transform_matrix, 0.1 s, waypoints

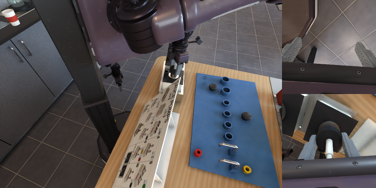R 300 -62 963, 0 0 -100, -7 -100 0, 49. L 60 330 544, 0 0 -100, 0 100 0, 110. Base. Camera -48 -532 1478, 20 59 -78, 93 -36 -3
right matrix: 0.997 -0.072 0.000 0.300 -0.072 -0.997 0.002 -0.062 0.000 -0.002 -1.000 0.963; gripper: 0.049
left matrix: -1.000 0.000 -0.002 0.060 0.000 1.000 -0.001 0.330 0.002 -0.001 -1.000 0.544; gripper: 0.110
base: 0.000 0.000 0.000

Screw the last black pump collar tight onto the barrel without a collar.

right matrix: 0.837 -0.547 -0.001 0.300 -0.547 -0.837 0.002 -0.062 -0.002 -0.001 -1.000 0.964; gripper: 0.041
left matrix: -1.000 0.000 -0.001 0.060 0.000 1.000 0.000 0.330 0.001 0.000 -1.000 0.544
